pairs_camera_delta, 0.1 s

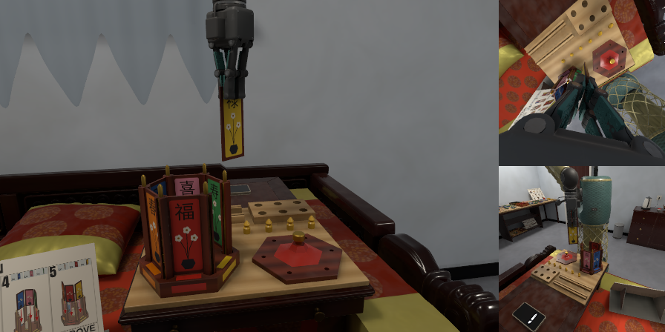R -35 -153 637, 1 97 26, 74 17 -65, 3. Base. Camera 599, -1 -97 -25

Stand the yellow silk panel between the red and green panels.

position x=-9 y=-13 z=-48 rotation rx=-0.6 ry=-9.2 rz=-2.4 grip=-3 | base forward=+0 left=+0 turn_left=+0.0
